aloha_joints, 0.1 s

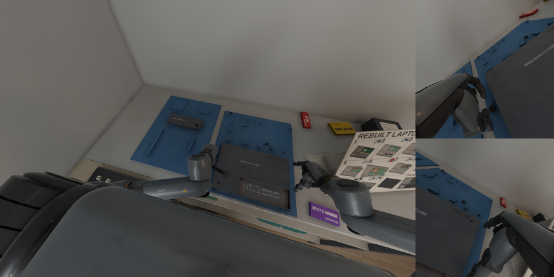R joints 63 101 -123 131 -19 -33 127, 404 -300 61, 3 12 -99, 99 -11 2, 69, tips 17 -13 122, 29 101 125, 6 44 75, -13 40 67. L joints 3 39 -62 127 -18 -78 74, 391 72 36, 5 -2 -100, -100 -3 -5, 11, tips 17 -27 108, 26 -65 109, 6 -44 75, -13 -41 67. Torso joints 720. Base. Head 15 57. Camera 118 19 642, 53 15 -84, 27 -96 0
[0.046, 0.684, -1.084, 2.213, -0.322, -1.368, 1.300, 0.12, 0.017, -0.027, 0.108, 0.026, -0.065, 0.109, 0.006, -0.044, 0.075, -0.013, -0.041, 0.067, 1.106, 1.764, -2.147, 2.287, -0.330, -0.575, 2.218, 0.71, 0.017, -0.013, 0.122, 0.029, 0.101, 0.125, 0.006, 0.044, 0.075, -0.013, 0.040, 0.067, 0.720, 0.000, 0.000, 0.000, 0.270, 0.990]

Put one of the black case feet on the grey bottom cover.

[0.041, 0.680, -1.088, 2.181, -0.332, -1.340, 1.311, 0.12, 0.017, -0.027, 0.108, 0.025, -0.066, 0.109, 0.006, -0.044, 0.074, -0.013, -0.041, 0.067, 1.106, 1.764, -2.147, 2.287, -0.330, -0.575, 2.218, 0.72, 0.017, -0.013, 0.122, 0.029, 0.105, 0.123, 0.006, 0.044, 0.075, -0.013, 0.040, 0.067, 0.720, 0.000, 0.000, 0.000, 0.272, 0.990]
